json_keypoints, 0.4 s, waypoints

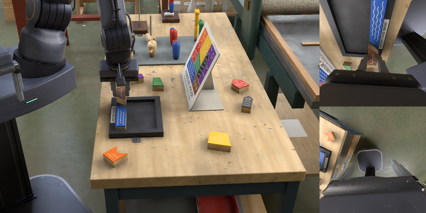R 367 -85 228, 0 0 -100, 0 -100 0, 110. L 275 306 70, -27 18 -95, -57 -82 0, 28. Base. Camera 1234 -276 743, -67 51 -55, 61 79 0
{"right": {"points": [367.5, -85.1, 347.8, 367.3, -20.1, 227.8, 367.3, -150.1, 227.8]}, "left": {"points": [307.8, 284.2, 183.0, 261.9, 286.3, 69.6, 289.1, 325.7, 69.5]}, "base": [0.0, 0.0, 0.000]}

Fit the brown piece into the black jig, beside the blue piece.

{"left": {"points": [309.6, 284.2, 173.4, 266.5, 290.3, 60.0, 288.0, 321.6, 59.9]}, "base": [0.1, 0.1, -0.001]}
